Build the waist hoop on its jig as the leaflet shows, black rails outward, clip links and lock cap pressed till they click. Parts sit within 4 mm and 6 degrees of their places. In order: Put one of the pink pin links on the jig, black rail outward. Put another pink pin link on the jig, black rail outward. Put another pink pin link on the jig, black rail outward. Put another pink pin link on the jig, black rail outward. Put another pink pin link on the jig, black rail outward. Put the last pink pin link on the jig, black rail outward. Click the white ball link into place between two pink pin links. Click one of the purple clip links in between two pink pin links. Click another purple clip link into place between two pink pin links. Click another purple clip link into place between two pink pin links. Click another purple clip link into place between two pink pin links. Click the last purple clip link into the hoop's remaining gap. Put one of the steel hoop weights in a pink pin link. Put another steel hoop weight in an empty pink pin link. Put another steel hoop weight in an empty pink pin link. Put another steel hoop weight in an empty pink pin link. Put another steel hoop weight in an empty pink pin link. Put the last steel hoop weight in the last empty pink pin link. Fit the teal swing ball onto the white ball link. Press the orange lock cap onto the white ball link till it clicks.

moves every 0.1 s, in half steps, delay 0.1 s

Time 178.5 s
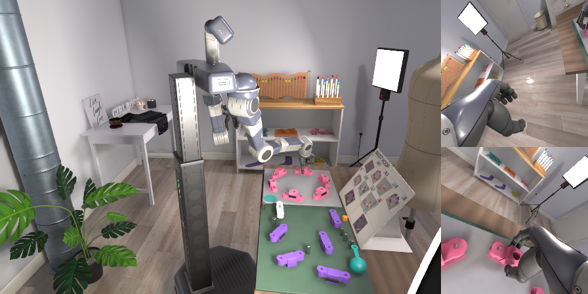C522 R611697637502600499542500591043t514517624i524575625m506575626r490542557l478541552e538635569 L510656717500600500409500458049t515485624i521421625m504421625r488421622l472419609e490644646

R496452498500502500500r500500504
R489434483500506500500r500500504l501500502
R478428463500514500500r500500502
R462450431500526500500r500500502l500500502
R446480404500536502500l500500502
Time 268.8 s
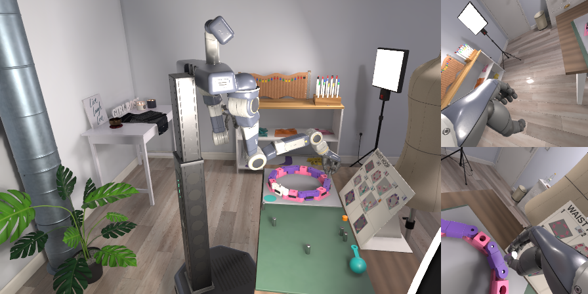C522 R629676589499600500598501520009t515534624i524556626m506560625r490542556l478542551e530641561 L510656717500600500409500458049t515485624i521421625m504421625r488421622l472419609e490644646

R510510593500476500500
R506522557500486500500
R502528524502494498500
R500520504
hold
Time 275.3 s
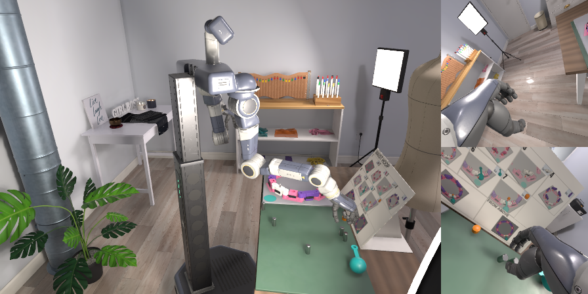C522 R614687500499600500598501482029t515525625i524569625m506569625r490540566l479539559e527644547 L510656717500600500409500458049t515485624i521421625m504421625r488421622l472419609e490644646

hold
R500500500
R500500502
hold
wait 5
R498508498500502498500
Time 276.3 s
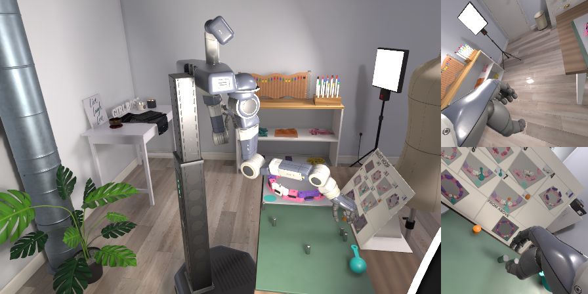C522 R614687500499600500598501482029t515525625i524569625m506569625r490540566l479539559e526644547 L510656717500600500409500458049t515485624i521421625m504421625r488421622l472419609e490644646

R498520498
R498528498
R498534500
R498530500
R498522500
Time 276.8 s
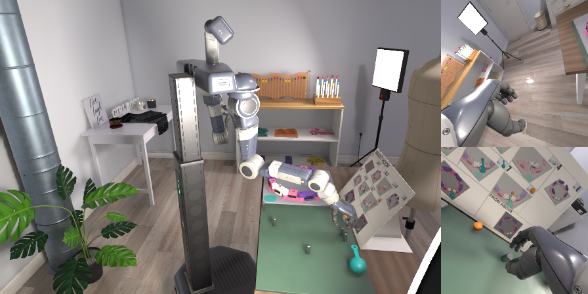C522 R614694500500600500598500481029t515525625i524569625m506569625r490540566l479539559e525645547 L510656717500600500409500458049t515485624i521421625m504421625r488421622l472419609e490644646

hold
R498502498
hold
hold
R500502500t500505499i500497500m500497500
R500504500t500506499i500496500m500496500
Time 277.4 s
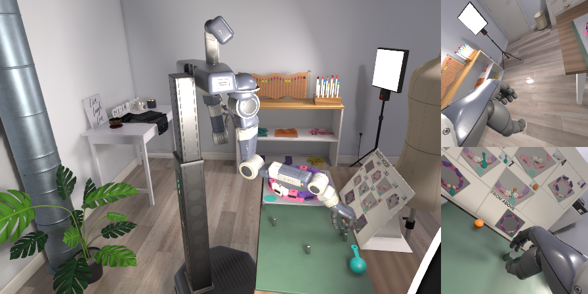C522 R614696500500600500598500481029t515525625i524569625m506569625r490540566l479539559e525645546 L510656717500600500409500458049t515485624i521421625m504421625r488421622l472419609e490644646

Rt500505500m500496500
Rt500503500i500496500m500496500
R498500500t500503500i500496500m500496500
Rt500504500i500496500m500496500
Ri500496500m500496500
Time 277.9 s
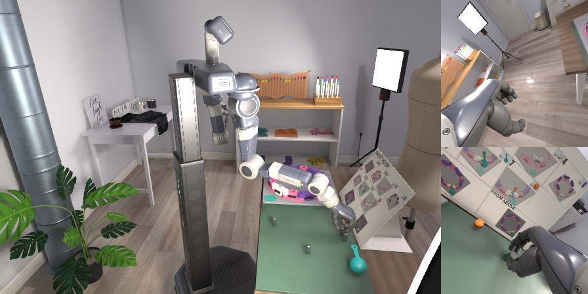C522 R614697500500600500598500481016t515532624i524563625m506562625r490540566l479539559e525645546 L510656717500600500409500458049t515485624i521421625m504421625r488421622l472419609e490644646

Rt500504500i500496500m500496500
Rt500499500i500496500m501500500
Rt501503499i499500500m500499500
Rt501509497i499498499m500497498r500500498l500500499
Rt502515495i499496498m499494497r500500497l500500497
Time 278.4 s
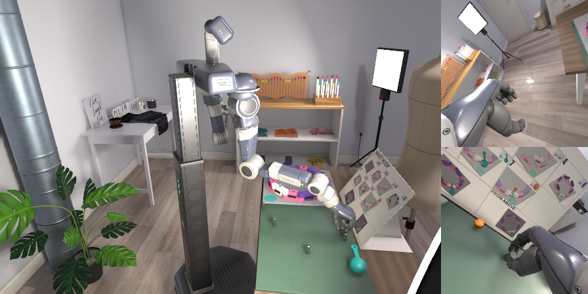C522 R614697500500600500598500481013t515532624i524560625m506560625r490540566l479539559e525645546 L510656717500600500409500458049t515485624i521421625m504421625r488421622l472419609e490644646

Rt501510497m500495498l501500497
Rr500500497
R498496498r500500497l501501498
R498478498l500500498
R498454500r500500497l500500498
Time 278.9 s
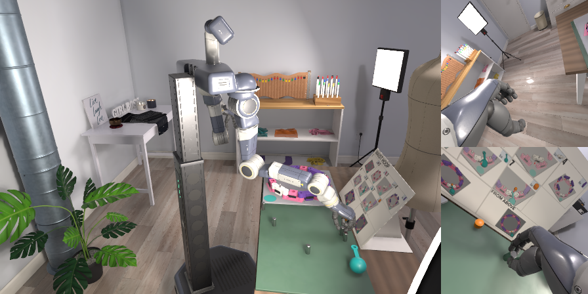C522 R614696500500600500598500481011t515534624i524560625m507560625r490540561l479540555e525645546 L510656717500600500409500458049t515485624i521421625m504421625r488421622l472419609e490644646

R500428502l500500498
R499414510500498500500
R499426546500490500500t500510497r500501498l500501498
R501448584502482500500t501512496i499494498m499494497r500501498
R501474606502478500500t501513496r500501498
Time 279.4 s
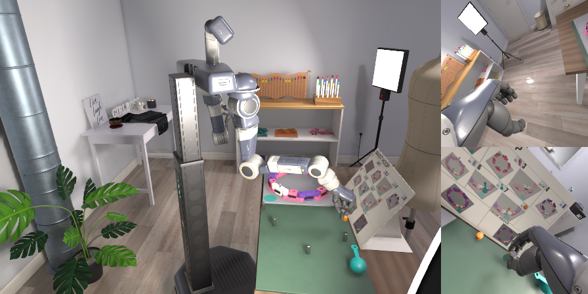C522 R614678507501600500599499486010t515534624i524560625m506560625r490541558l479540552e525645547 L510656717500600500409500458049t515485624i521421625m504421625r488421622l472419609e490644646

R503492614500476500500l500501499
R503498616500474500500r500501499
R503498616502474500500l500501499
R501500616502476500500
R501500616500476500500r499501499
